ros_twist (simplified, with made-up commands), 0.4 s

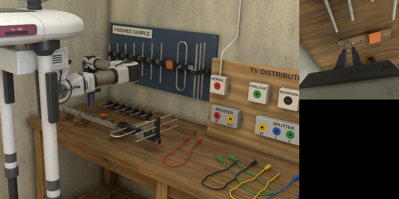R 658 320 64, 0 0 -100, 2 -100 0, 18. Base. Camera -581 -1287 665, 70 66 -27, 69 -72 3

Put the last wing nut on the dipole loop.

twist: {linear: {x: 0.001, y: 0.009, z: -0.018}, angular: {x: 0.00, y: 0.00, z: 0.06}}
gripper: {position: 0.018}
cmd_vel: {linear: {x: 0.000, y: 0.000}, angular: {z: 0.000}}
